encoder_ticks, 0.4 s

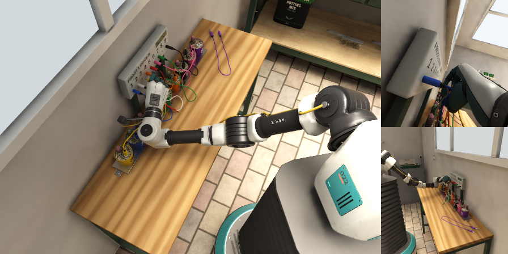R joints 30 20 44 -83 -94 116, 445 -591 192, -12 -90 -41, -29 -36 89, 0, tips 17 36 106, 19 56 108, 7 45 63, -11 44 55, -22 42 50. Torso joints 429. Base. Camera 435 141 1064, -9 -50 -86, -98 18 -1
2392,2279,2550,1099,976,3368,0,17,36,106,19,56,108,7,45,63,-11,44,55,-22,42,50,429,0,0,2048

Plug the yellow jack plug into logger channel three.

2409,2275,2529,1093,972,3369,0,20,57,93,24,36,94,7,44,62,-11,44,55,-22,42,50,429,0,0,2048
